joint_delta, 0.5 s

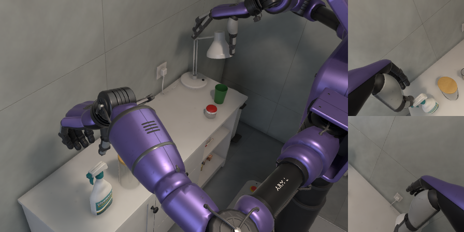R joints 86 36 -65 126 52 -93 69, 701 -109 437, 15 8 -99, 97 20 16, 168, tips 26 -19 216, 37 182 218, 7 183 219, -22 184 213, -49 181 180. L joints 100 89 -85 109 83 -64 17, 684 698 381, 0 0 -100, -100 7 0, 43, tips 27 -47 218, 37 -116 220, 7 -116 220, -22 -117 213, -48 -120 191. Torso joints 415. Camera -4 1280 1330, 40 -63 -67, -80 -59 8

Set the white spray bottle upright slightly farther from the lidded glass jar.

Rt500500500i500500500m500500500r500500500l500500500 L500498500499502496499501t499501500i500499500r500500500l500500500
